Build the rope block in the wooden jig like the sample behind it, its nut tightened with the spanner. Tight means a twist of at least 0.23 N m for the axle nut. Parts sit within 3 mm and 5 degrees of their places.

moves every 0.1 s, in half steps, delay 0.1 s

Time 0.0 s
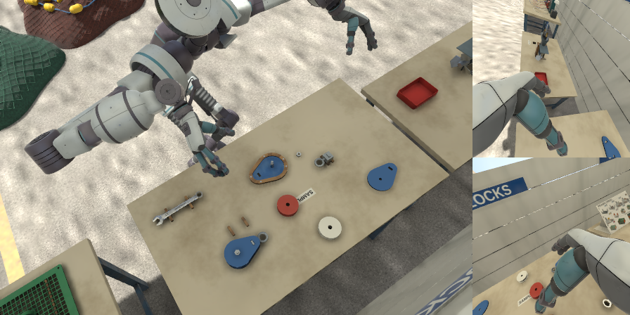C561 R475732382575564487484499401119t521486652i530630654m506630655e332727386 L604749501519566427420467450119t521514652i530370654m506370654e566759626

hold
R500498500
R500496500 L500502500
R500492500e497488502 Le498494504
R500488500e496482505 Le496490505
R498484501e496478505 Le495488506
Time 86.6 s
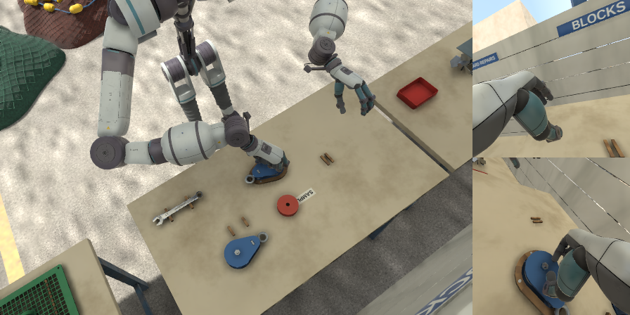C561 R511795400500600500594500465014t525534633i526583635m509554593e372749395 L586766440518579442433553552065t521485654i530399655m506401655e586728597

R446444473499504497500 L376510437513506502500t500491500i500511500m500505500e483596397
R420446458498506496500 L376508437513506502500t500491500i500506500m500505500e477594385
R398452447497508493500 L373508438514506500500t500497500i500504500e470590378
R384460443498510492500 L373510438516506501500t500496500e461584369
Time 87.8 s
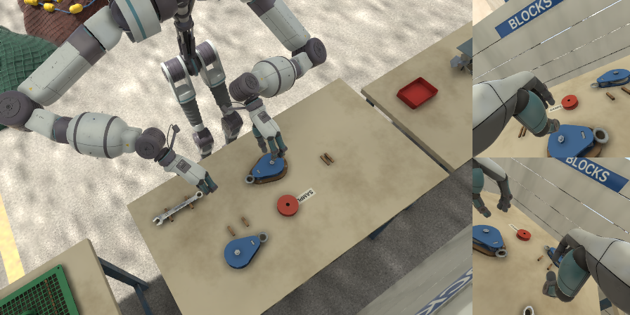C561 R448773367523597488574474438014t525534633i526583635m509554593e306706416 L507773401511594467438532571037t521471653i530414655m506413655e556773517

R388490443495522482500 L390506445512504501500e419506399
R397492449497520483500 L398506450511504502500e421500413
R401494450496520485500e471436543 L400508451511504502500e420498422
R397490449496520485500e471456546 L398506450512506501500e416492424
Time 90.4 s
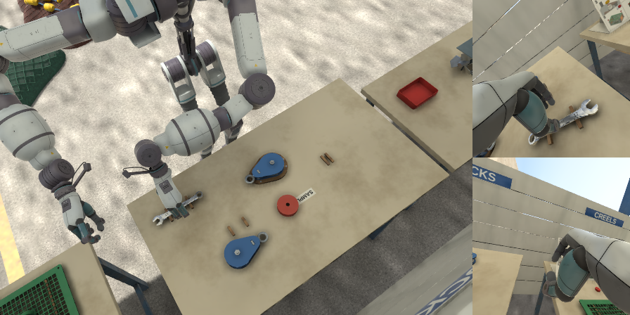C561 R368765326548577457515444418015t525534633i526583635m509554593e281684452 L423795361504600500446502584037t521471653i530414655m506414655e500744449

L497532512501500498500
L497528512
L497518508
L499510504
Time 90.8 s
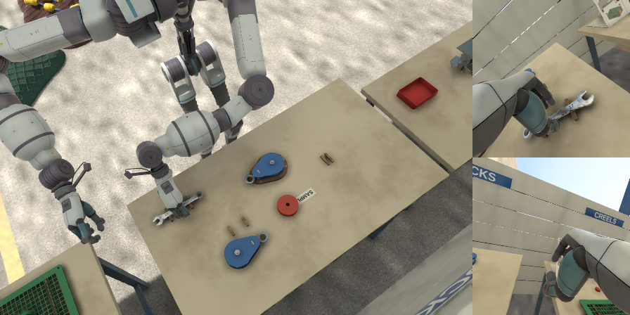C561 R368765326548577457515444418015t525534633i526583635m509554593e281684452 L422802364505600500446502584037t521471653i530414655m506414655e500747451

hold
hold
hold
L500502500
L500506500
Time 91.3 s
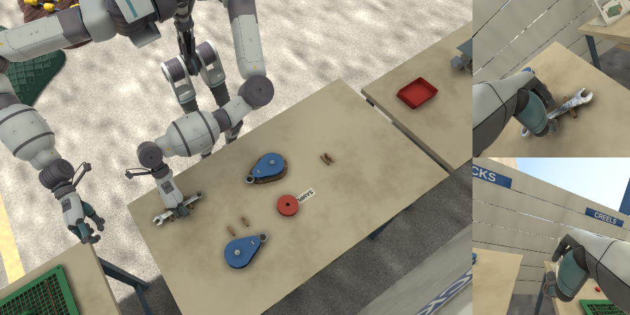C561 R368765326548577457515444418015t525534633i526583635m509554593e281684452 L422803364505600500446502584037t521471653i530414655m506414655e500748452

L501510498
L501512498
L500510500501498503500
L498510499
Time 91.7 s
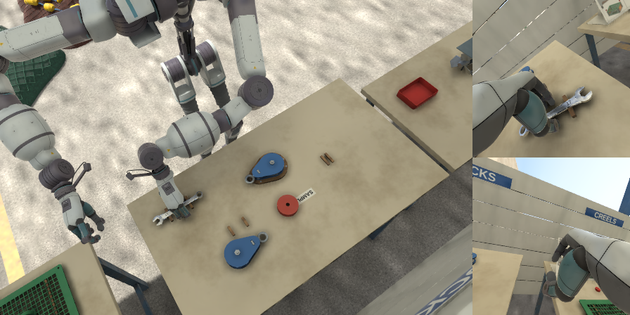C561 R368765326548577457515444418015t525534633i526583635m509554593e281684452 L422805364504600500446502584037t521471653i530414655m506414655e499749452

L500500500500500500500
hold
hold
hold
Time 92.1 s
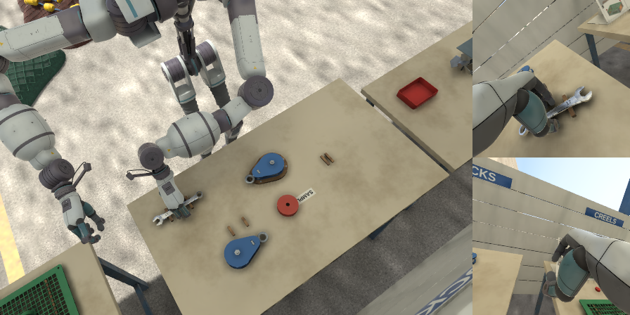C561 R368765326548577457515444418015t525534633i526583635m509554593e281684452 L422805364504600501446501584037t521471653i530414655m506414655e499749452

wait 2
L498498499t500497500i500505500m500503500
L498496499t500495500i500506500m500505500
Lt500495500i500507500m500505500
Lt500496500i500507500m500505500
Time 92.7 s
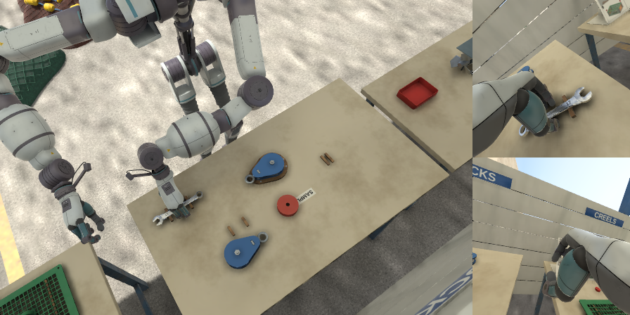C561 R368765326548577457515444418015t525534633i526583635m509554593e281684452 L421805364504600501446502584032t521469653i530417655m506416655e499749452

Lt500496500i500507500m500505500
Lt500496500i500507499m500505500
Lt500496500i500507499m500505500
Lt500496500i500506500m500505500
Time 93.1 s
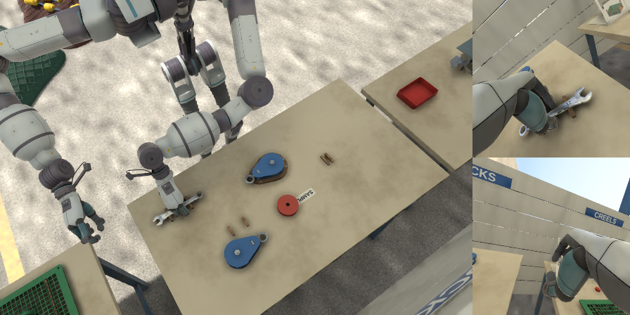C561 R368765326548577457515444418015t525534633i526583635m509554593e281684452 L421805364504600501446502584020t521464653i530426655m506422655e499749452

Lt500501500i501500500m500505500
Li500499500m500505500
Lm500502500
Lt501488498i499508498m500502499
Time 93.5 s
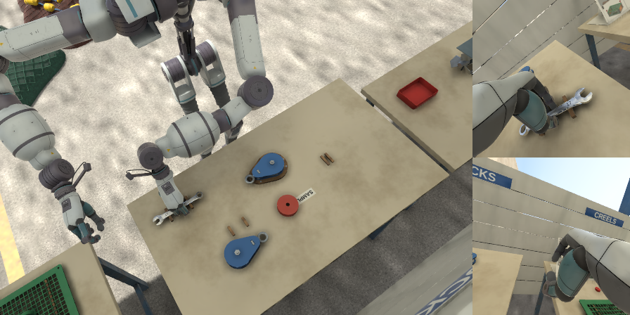C561 R368765326548577457515444418015t525534633i526583635m509554593e281684452 L421805364504600501446502584016t521464654i530428655m506428655e499749452

Lt502479495i499514496m500504498
Lt502474492i499517494m500507496
hold
Lt502475492i500518493m501508496
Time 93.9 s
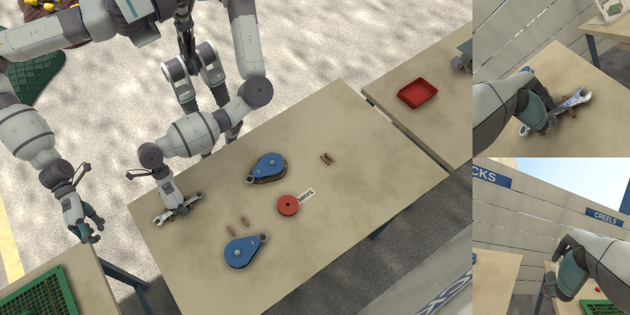C561 R368765326548577457515444418015t525534633i526583635m509554593e281684452 L421805364504600501446502584012t521461653i529429655m505428654e499749452

L500498500
L502490501
L502478501
L504462501
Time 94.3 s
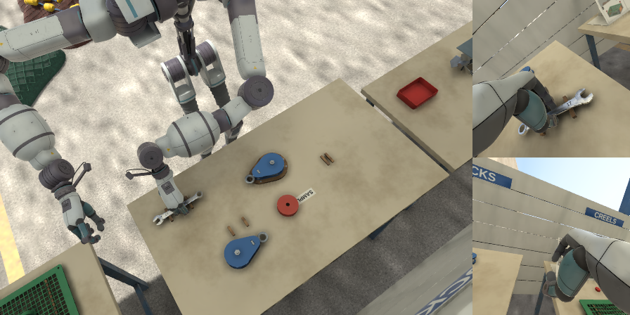C561 R368765326548577457515444418015t525534633i526583635m509554593e281684452 L422803364504600501446502584012t521461653i530430655m506428654e499749452

L508444503e516472487
L514418505500502500500e534438472
L518396505e545408463
L523382506500504500500e547402467
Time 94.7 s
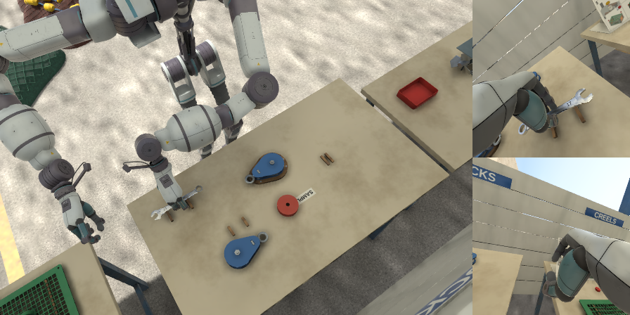C561 R368765326548576457515444418015t525534633i526583635m509554593e281684452 L424789365504600500446502584012t521461653i530430655m506428654e504742449

L532382510503506499500e551418479
L566414516502514501500e592420497
L604454525500524500500e635438526
L632480529500532500500e651466555
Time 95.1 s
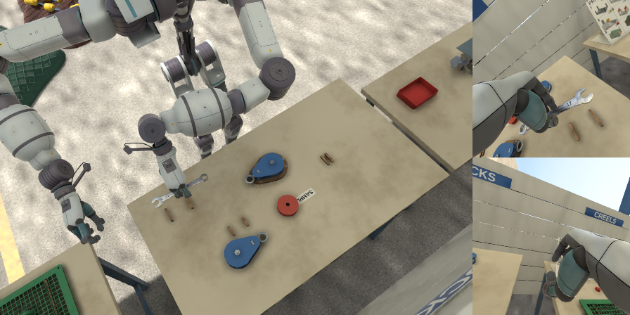C561 R367765326548576457515444418015t525534633i526583635m509554593e281684452 L435768367504600499453503588012t521462653i530430655m506428654e518723445

L638492531502534501500e651484574
L637498533502534501500e646488587
L633500532502534501500e636502599
L633500532499534502500
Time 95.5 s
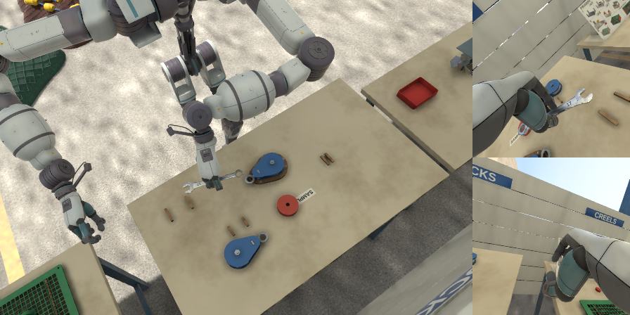C561 R368765326548577457515444418015t525534633i526583635m509554593e281684452 L464767374504600498477503597012t521462653i530430655m506428654e550718459

L636502532499534502500
L636498532500534500500e604480617
L636500532502534501500e594472617
L636500532501534503500e584472618
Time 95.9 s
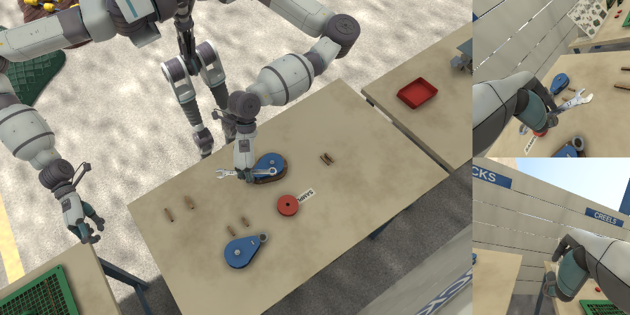C561 R368765326548576457515444418015t525534633i526583635m509554593e281684452 L492767381504600496502504600012t521462653i530430655m506428654e574717483

L636502532499534502500e572472614
L634498531499534502500e559468608
L630500530499532502500e546470596
L612510528499528502500e532482577
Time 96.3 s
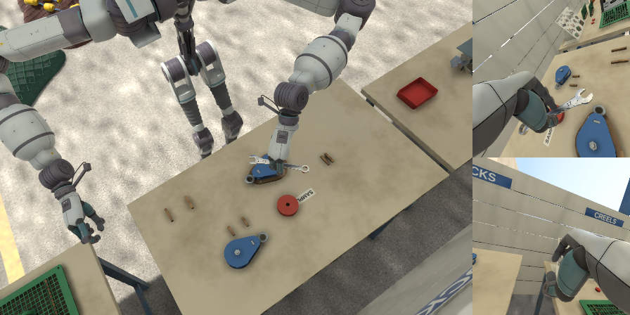C561 R368765326548576457515444418015t525534633i526583635m509554593e281684452 L521767388502600494527505596012t521462653i530430655m506428654e590710507

L590520520500522500500t504475492m500507497e519494557
L560538512502514501500e509506533
L534552506502508501500
L518566505
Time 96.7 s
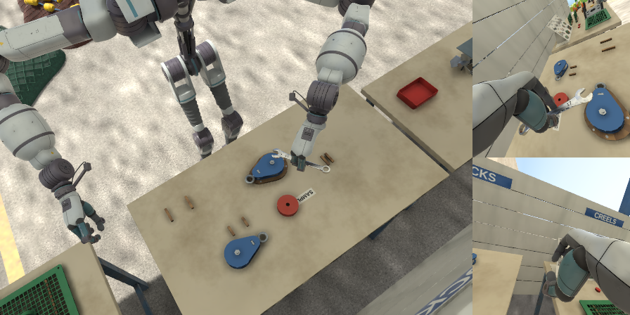C561 R368765326548577457515444418015t525534633i526583635m509554593e281684452 L537773392501600494541505591012t521462653i530430655m506428654e595708520

L513564502500502500500
L511566502498504499500
L512566503e493524503
L511554502500502500500e494516501
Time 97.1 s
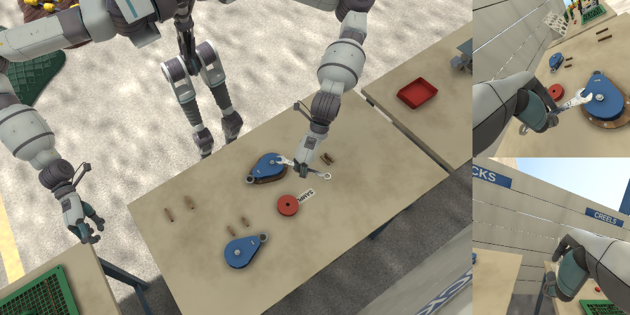C561 R368765326548577457515444418015t525534633i526583635m509554593e281684452 L540787393501600494543505590012t521462653i530430655m506428654e594715522

L509538501
L503522502
hold
L500498500
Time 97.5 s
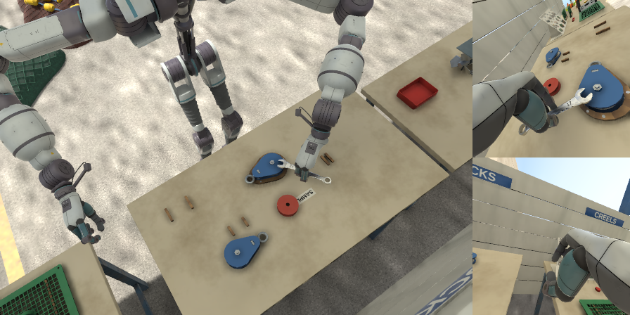C561 R368765326548577457515445418015t525534633i526583635m509554593e281684452 L542795393501600494544505590012t521462653i530430655m506428654e593718522

hold
hold
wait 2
L495506504
L492512509501498503500
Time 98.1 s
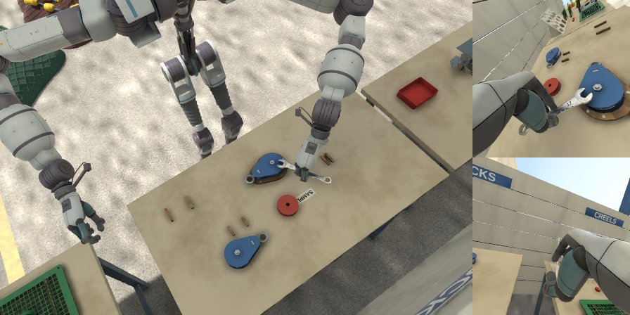C561 R368765326548577457515444418015t525534633i526583635m509554593e281684452 L542795393501600494544505590012t521462653i530430655m506428654e593718522

L489514512
L490510510501498503500
L490506508
L488502504
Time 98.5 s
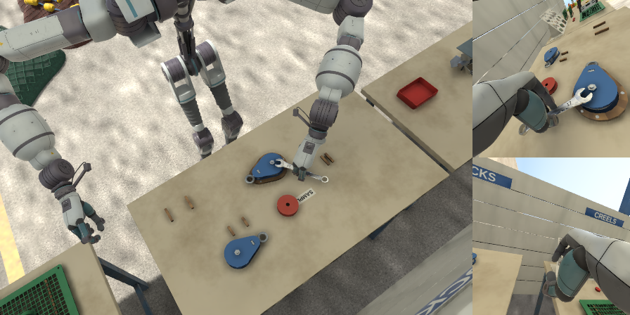C561 R368765326548577457515444418015t525534633i526583635m509554593e281684452 L539797396499600494542506590012t521462653i530430655m506428654e593720523

L486500503
L486500503
L486500503
L489498502
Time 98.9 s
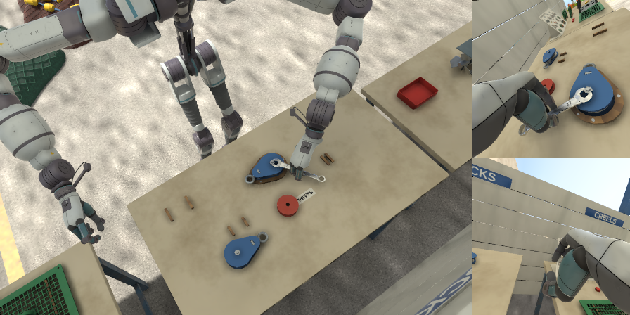C561 R368765326548577457515444418015t525534633i526583635m509554593e281684452 L537798396499600494542506590012t522462653i530430655m506428654e593720523

L489498502
L492498502
L493500503
L494500501
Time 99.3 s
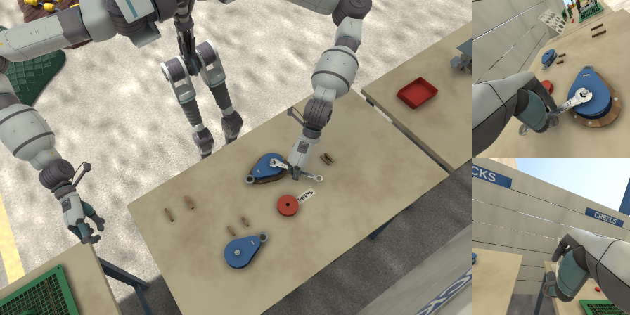C561 R368765326548577457515444418015t525534633i526583635m509554593e281684452 L535798396499600494542506590012t522462653i530430655m506428654e593721523

hold
hold
hold
L498498496500506500500
L496498492500512500500
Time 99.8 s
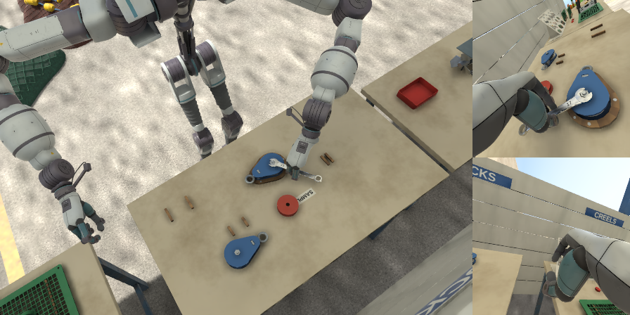C561 R368765326548577457515444418015t525534633i526583635m509554593e281684452 L534798397499600494542506590012t522462653i530430655m506428654e593721523

L493498486500518500500
L488500482500524500500e494492469
L486498481500528500500e492494466
L486498481500528500500e490500469
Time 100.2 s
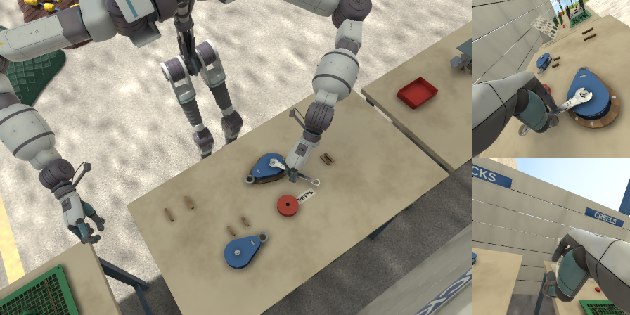C561 R368765326548577457515444418015t525534633i526583635m509554593e281684452 L532798394498600495554506584012t522462653i530430655m506429654e592720518

L484496482499528502500e487506469
L484498484502526501500
L483500486502526501500
L481498485500528500500
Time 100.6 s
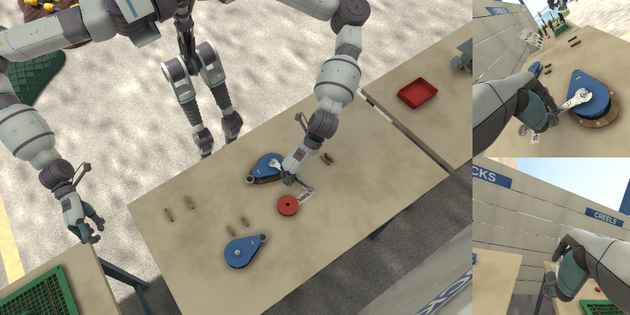C561 R368765326548577457515444418015t525534633i526583635m509554593e281684452 L530798390497600495570506571012t522462653i530430655m506429654e589721512

L480498487500528500500
L480498486500526500500
L482498490500522500500
L486498493500516500500t502475492i499518493m500505498
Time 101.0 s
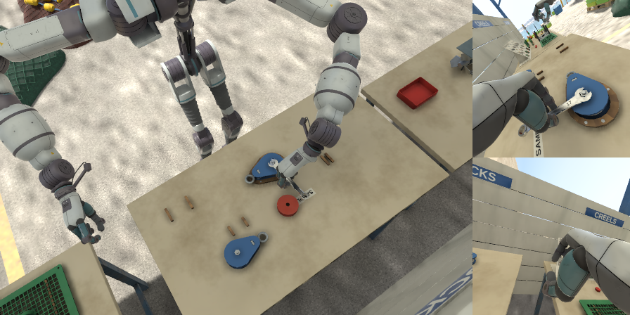C561 R368765326547577457515444418015t525534633i526583635m509554593e281684452 L526798387496600496583506556012t522462654i530430655m506429654e585724505

hold
hold
hold
L502500504502494501500e505492506
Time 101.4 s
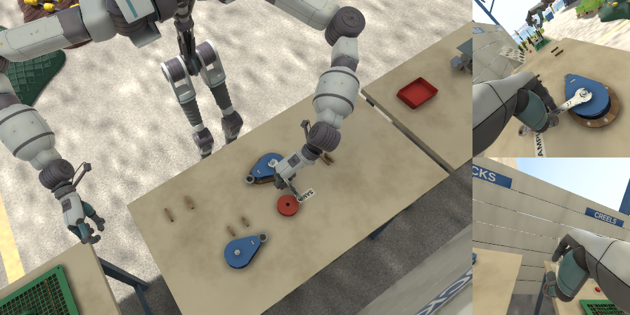C561 R368765326548577457515444418015t525534633i526583635m509554593e281684452 L525798386496600496587506549012t522462654i529430655m505429654e584724502

L507500504502488501500
L509498501500490500500
L508498498
L510498492
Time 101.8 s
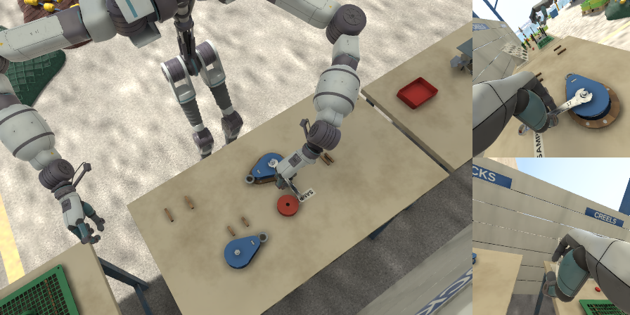C561 R368765326548577457515444418015t525534633i526583635m509554593e281684452 L526798387496600496584506554012t521462653i529430655m505429654e585723504

L512498489
L512498489
L512496489
L513492487
